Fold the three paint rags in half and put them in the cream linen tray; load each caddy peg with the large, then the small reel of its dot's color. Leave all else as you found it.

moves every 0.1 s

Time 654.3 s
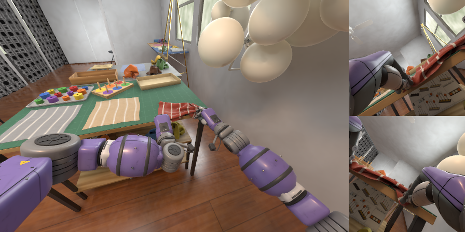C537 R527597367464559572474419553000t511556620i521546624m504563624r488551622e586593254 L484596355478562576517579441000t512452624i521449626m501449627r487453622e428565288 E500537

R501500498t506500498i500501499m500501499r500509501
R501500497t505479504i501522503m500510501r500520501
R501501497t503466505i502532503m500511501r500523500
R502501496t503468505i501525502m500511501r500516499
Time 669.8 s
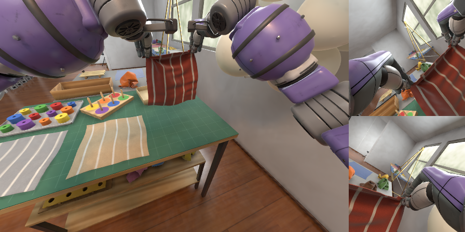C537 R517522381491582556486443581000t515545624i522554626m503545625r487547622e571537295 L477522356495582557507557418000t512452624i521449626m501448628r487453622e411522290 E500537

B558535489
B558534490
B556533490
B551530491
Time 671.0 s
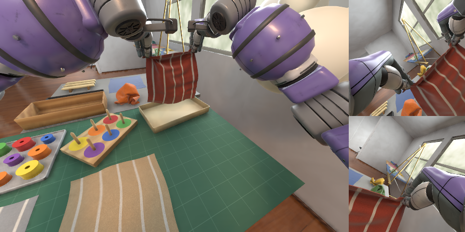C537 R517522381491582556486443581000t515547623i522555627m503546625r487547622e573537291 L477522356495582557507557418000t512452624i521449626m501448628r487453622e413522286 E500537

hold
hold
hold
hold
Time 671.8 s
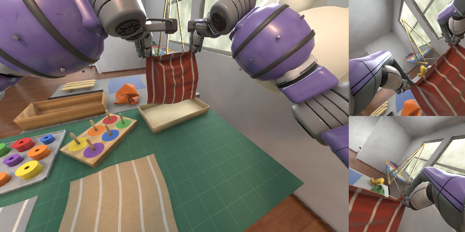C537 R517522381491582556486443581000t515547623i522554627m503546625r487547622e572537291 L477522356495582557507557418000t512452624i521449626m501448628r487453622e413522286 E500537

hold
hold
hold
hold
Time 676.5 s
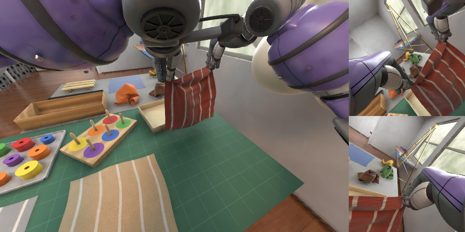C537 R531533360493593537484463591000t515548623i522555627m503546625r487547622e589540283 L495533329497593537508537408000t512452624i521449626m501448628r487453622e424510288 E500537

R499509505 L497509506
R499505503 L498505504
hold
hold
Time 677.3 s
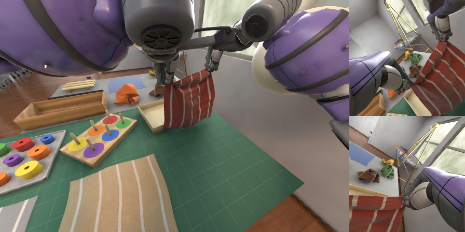C537 R531535361493593537484463591000t515548623i522555627m503546625r487547622e588541283 L494535331497593537508537408000t512452624i521449626m501448628r487453622e423512288 E500537

hold
hold
hold
hold
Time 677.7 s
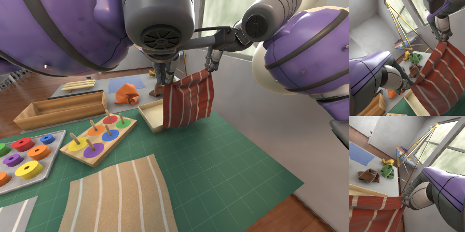C537 R531535361493593537484463591000t515548623i522555627m503546625r487547622e588541283 L494535331497593537508537408000t512452624i521449626m501448628r487453622e423512288 E500537

hold
hold
hold
hold
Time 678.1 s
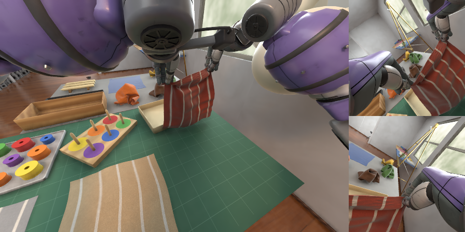C537 R531535361493593537484463591000t515548623i522555627m503546625r487547622e588541283 L494535331497593537508537408000t512452624i521449626m501448628r487453622e423512288 E500537

hold
hold
hold
hold
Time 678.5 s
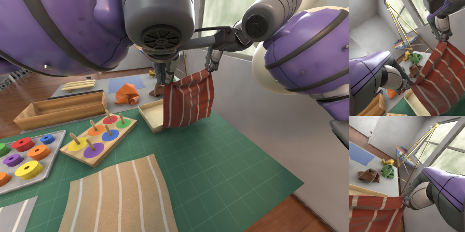C537 R531535361493593537484463591000t515548623i522555627m503546625r487547622e588541283 L494535331497593537508537408000t512452624i521449626m501448628r487453622e423512288 E500537

hold
hold
hold
hold
R499500501 L499500502
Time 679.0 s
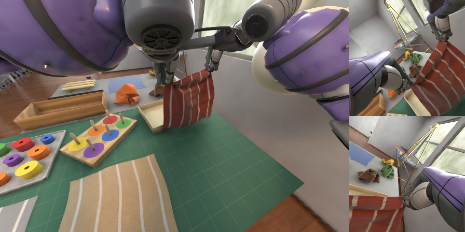C537 R531535361493593537484463591000t515548623i522555627m503546625r487547622e588541283 L494535331497593537508537408000t512452624i521449626m501448628r487453622e423512288 E500537

R499501503501500500500 L498501504501500501500
R498502505 L496502507
R497503506501500500500 L495502509501501500500
R496504507502500500500 L493503511502500500500
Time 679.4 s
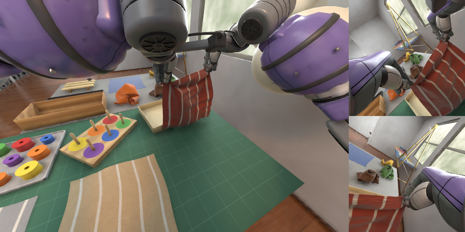C537 R530535363493592538484461591000t515547623i522555627m503546625r487547622e587542284 L493535333497592538507539408000t512452624i521449626m501448628r487453622e421513288 E500537

R495504508502500500500 L492504512502500500500
R495504509502500500500 L493505512
R495505510502500500500 L493505513502500500500
R496505509 L493505513
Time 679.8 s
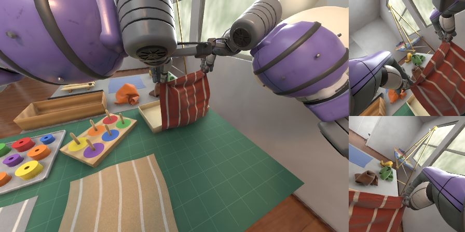C537 R528538368494591541484459590000t515547623i522555627m503546625r487547622e585543285 L489538340496591541507542409000t512452624i521449626m501448628r487453622e419516287 E500537

R495505509502500501500 L493505512502500500500e495502498
R495506509 L493505512
R495507510502500500500 L493505512502500500500
R495507510502499500500 L493507512
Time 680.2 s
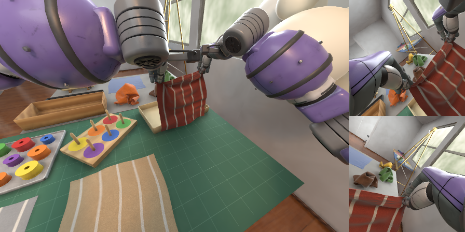C537 R526540372493590543485456589000t515547623i522555627m503546625r487547622e583544286 L486540345496590543507544410000t512452624i521449626m501448628r487453622e416517287 E500537

R495507509 L493507512502499500500
R495506509502499500500 L493507511
R494507509502499500500 L493507511501499501500
R494508509501498500500 L493508511501498501500
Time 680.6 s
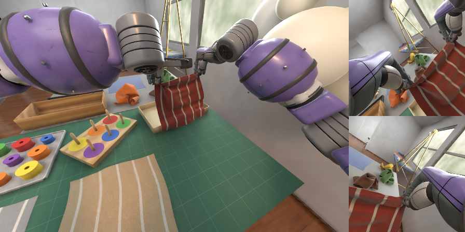C537 R523543376492589545483454587000t515547623i522554627m503546625r487547622e581546287 L483543350495589545509545411000t512452624i521449626m501448628r487453622e415520287 E500537

R495508510501498501500 L494508512502498500500
R494508510 L493508512
R494508510501499500500 L493508511501499500500
R494508510501498500500 L493508511501498500500
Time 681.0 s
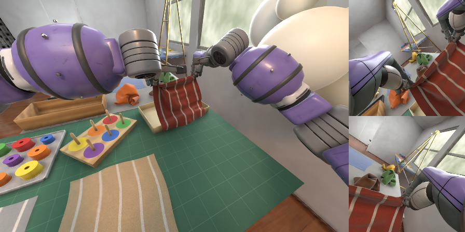C537 R521547381490588546481453586000t515547623i522554627m503546625r487547622e578547288 L480547356494588546511547412000t512452624i521449626m501448628r487453622e414523287 E500537

R495508510 L494508511e499502500
R495509510500499500500 L494509511500499500500
R494509510500498500500 L494508511500498500500
R493509511 L494509510500498500500
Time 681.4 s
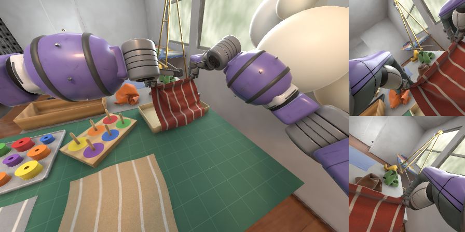C537 R518550385489588545479453586000t515547623i522554627m503546625r487547622e575548290 L478550360493588546513547413000t512452624i521449626m501448628r487453622e414525287 E500537

R494509511501499500500 L494510510500498500500
R494509510501499500500 L494510510500498500500
R494510510500498500500 L494509510500498500500
R494510510 L494510510501498500500
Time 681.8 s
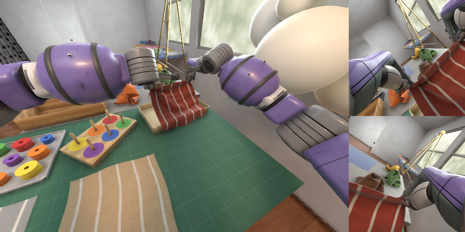C537 R515555390488588545477453585000t515547623i522554627m503546625r487547622e571549291 L475555365491588546516547413000t512452624i521449626m501448628r487453622e414527288 E500537

R494510510500498500500 L494511510501498500500
R495510510e493496502 L494510509500498500500
R494511510501499500500e493496503 L495510509500498500500
R495511509501498500500 L495510509500498500500
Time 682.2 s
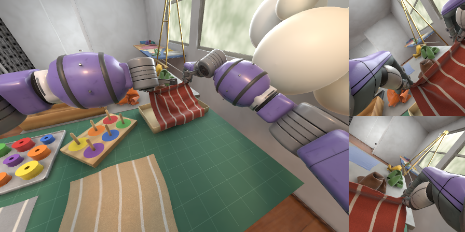C537 R513559394487588546476453585000t515547623i522554627m503546625r487547622e567548292 L473559369490588546518547414000t512452624i521449626m501448628r487453622e415530289 E500537

R495512509 L494512509500498500500
R495510508500499500500 L495510508e500502500
R496509506500499500500 L496509507500499500500
R498507504500499500500 L497506505500499500500
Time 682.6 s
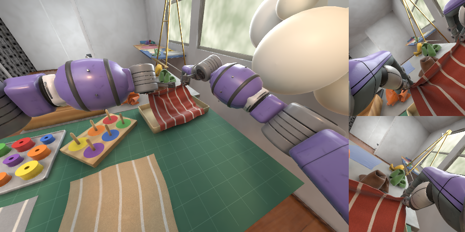C537 R511564397486588545474453584000t515547623i522554627m503546625r487547622e563549293 L470563372489588546520547414000t512452624i521449626m501448628r487453622e416532289 E500537

R498505503500499500500 L498505503
R499503502 L499503501
L500501500
hold
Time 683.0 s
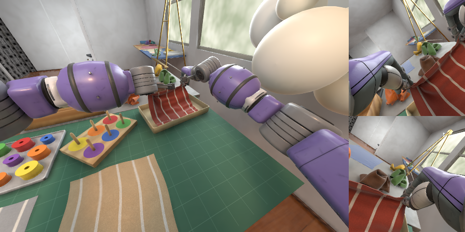C537 R511565398486588545473453584000t515547623i522554627m503546625r487547622e562549293 L470565373489588546520547414000t512452624i521449626m501448628r487453622e416533289 E500537

hold
hold
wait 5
R499498501 L500498501
R499496501 L499496502
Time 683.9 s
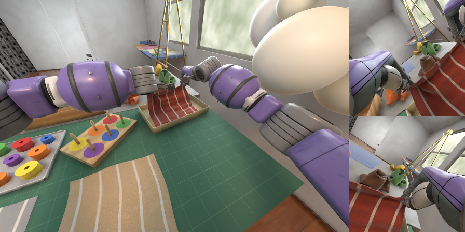C537 R510565398486588545473453584000t515547623i522554627m503546625r487547622e562549293 L470565373489588546520547414000t512452624i521449626m501448628r487453622e416532289 E500537

R498494502 L499494502500499500500
R498492503500499500500 L498492503
R497490503 L498491504
R498489503 L498490504
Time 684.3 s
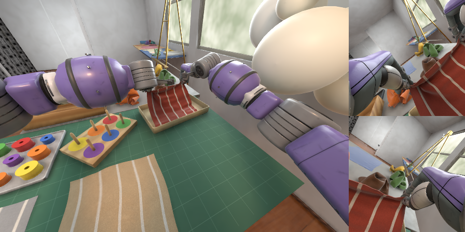C537 R510561399486588545473453584000t515547623i522554627m503546625r487547622e560546294 L469561375488588546521547414000t512452624i521449626m501448628r487453622e416531289 E500537

R498488503 L499489503500500499500
R498488504 L499488503
R498488503 L498488503
R499489503 L498488503
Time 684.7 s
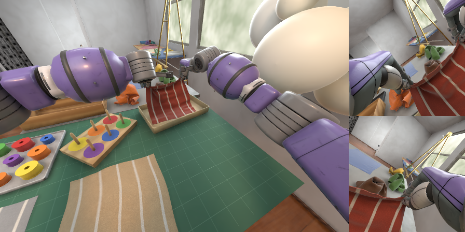C537 R509556401486588545473453584000t515547623i522554627m503546625r487547622e557542295 L468556376489588546522547414000t512452624i521449626m501448628r487453622e417529289 E500537

R499489503 L499489502
R499491502e497488501 L499491502e501492501
R500493501e501489500 L499494502
R501495501e501492500 L500495501
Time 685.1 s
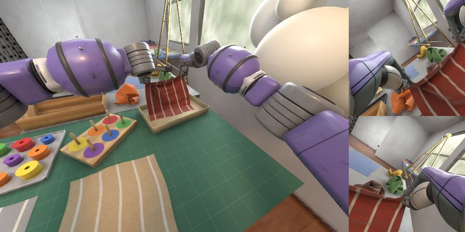C537 R508552402486588545473453584000t515547623i522554627m503546625r487547622e556538295 L468552377489588546521547414000t512452624i521449626m501448628r487453622e417527289 E500537

R500498501 L500498500
hold
hold
hold
R501497499 L501497499
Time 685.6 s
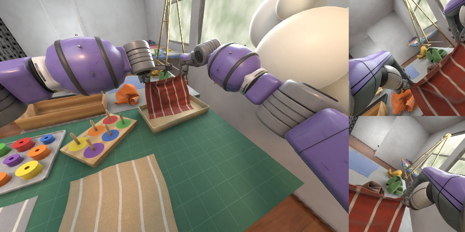C537 R508552402486588545473453584000t515547623i522554627m503546625r487547622e556537295 L468552377489588546521547414000t512452624i521449626m501448628r487453622e417526289 E500537

R501493498 L501494498
R502489496 L503490496
R503487495 L504487494
R504485494 L505485492
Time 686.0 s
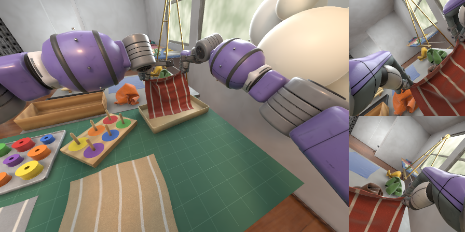C537 R509548401486588545473453584000t515547623i522554627m503546625r487547622e558535295 L469548375489588546521547414000t512452624i521449626m501448628r487453622e417525289 E500537

R505484493 L506484491500500501500
R505485492499500500500 L507485490
R506485492 L507486490
R507487491 L508487489
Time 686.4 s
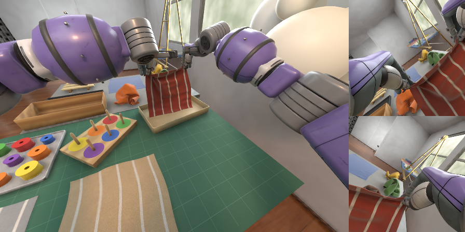C537 R512541397486589544473453584000t515547623i522554627m503546625r487547622e562533294 L472541371488588546521547414000t512452624i521449626m501448628r487453622e418521289 E500537

R506489491 L508489488e503491499
R507490491500501500500 L509489487499501500500e501490498
R507490489499501500500 L509490486e501491498
R508491488499502500500 L510491485499502500500
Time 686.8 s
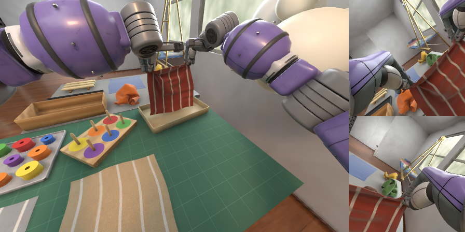C537 R514537394486588544474453585000t515547623i522554627m503546625r487547622e567532293 L475537366489588545520547414000t512452624i521449626m501448628r487453622e419518288 E500537

R507493488499502500500 L510494484
R507494488499501500500 L510494484499501500500
R508497488 L510497484
R508499488499500499500 L510499485499500499500
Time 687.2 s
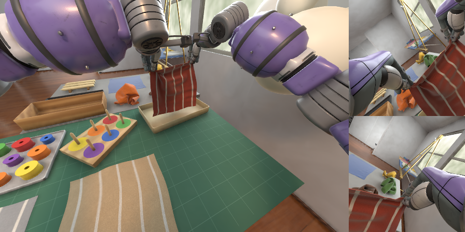C537 R517534388487589544476455586000t515547623i522554627m503546625r487547622e573531291 L480534359490589545518546413000t512452624i521449626m501448628r487453622e420516288 E500537

R508500488499500499500 L510500485499500499500
R507501489 L509500486499500500500
R507500490499500500500 L508500487499500500500
R506500492 L506500490499500500500
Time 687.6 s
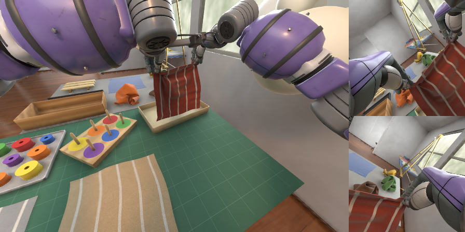C537 R521534382488590543476456586000t515547623i522554627m503546625r487547622e578532289 L484534352491590544519545412000t512452624i521449626m501448628r487453622e421515288 E500537

R503500495499500500500 L504500494499500500500
R501500498 L502500497
hold
R500500500
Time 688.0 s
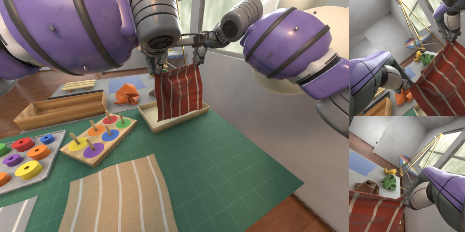C537 R522534381488590542476457587000t515547623i522554627m503546625r487547622e580532288 L485534350491590543519544412000t512452624i521449626m501448628r487453622e422515288 E500537

hold
hold
hold
R500503500 L500502500e499498499
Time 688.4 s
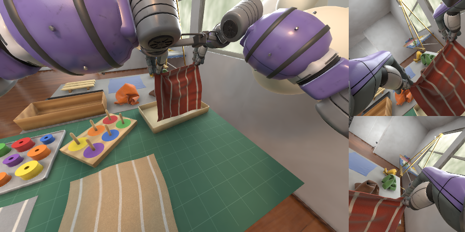C537 R522534381488590542476457587000t515547623i522554627m503546625r487547622e580532288 L485534350491590543519544412000t512452624i521449626m501448628r487453622e422515288 E500537

R500506501 L500505501e498499499
R499509503 L499509502
R498511504 L497511503
R497513505501499500500 L496512506
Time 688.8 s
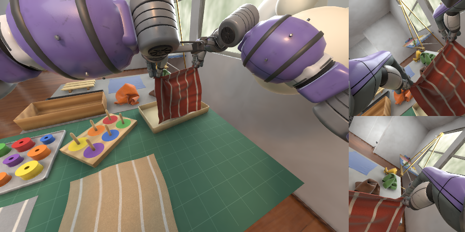C537 R522537382488590542476457587000t515547623i522554627m503546625r487547622e579534288 L485537351491590543519544412000t512452624i521449626m501448628r487453622e421516289 E500537

R497513507 L496512508
R496512508 L495513510501500500500
R495512509501499500500 L493512511
R495511509 L493511512501499500500
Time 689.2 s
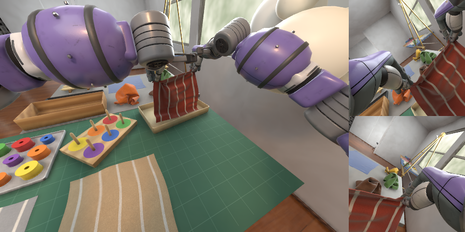C537 R520543385487589543475455586000t515547623i522554627m503546625r487547622e578536289 L482543355491589544519545412000t512452624i521449626m501448628r487453622e420520289 E500537

R495511508501499500500 L493511512
R495512508501499500500 L493512511501499500500
R495513508501499500500 L493512511501499500500
R496512507501499500500 L493513510501499500500e498505500
